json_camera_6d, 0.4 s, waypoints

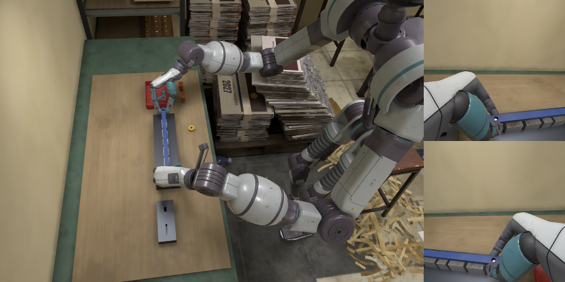R -199 -129 1366, -1 97 25, -100 1 -8, 2, tips 21 41 153, 24 71 155, 9 56 78. L -159 106 1192, -17 -1 99, 98 -14 17, 2, tips 22 -41 153, 24 -72 155, 9 -56 78. Camera 1126, 6 -60 -80
{"right": {"position": [-0.199, -0.129, 1.366], "rotation": [0.080, 0.249, -0.965, -0.997, 0.012, -0.079], "gripper": 0.002, "thumb": [0.021, 0.041, 0.153], "index": [0.024, 0.071, 0.155], "middle": [0.009, 0.056, 0.078]}, "left": {"position": [-0.159, 0.106, 1.192], "rotation": [-0.133, -0.990, -0.037, 0.976, -0.137, 0.168], "gripper": 0.002, "thumb": [0.022, -0.041, 0.153], "index": [0.024, -0.072, 0.155], "middle": [0.009, -0.056, 0.078]}}

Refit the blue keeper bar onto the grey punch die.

{"right": {"position": [-0.199, -0.127, 1.368], "rotation": [0.081, 0.249, -0.965, -0.997, 0.013, -0.080], "gripper": 0.001, "thumb": [0.023, 0.058, 0.148], "index": [0.027, 0.055, 0.149], "middle": [0.009, 0.056, 0.078]}, "left": {"position": [-0.158, 0.107, 1.194], "rotation": [-0.132, -0.991, -0.038, 0.976, -0.137, 0.169], "gripper": 0.000, "thumb": [0.024, -0.058, 0.148], "index": [0.027, -0.055, 0.149], "middle": [0.009, -0.056, 0.078]}}
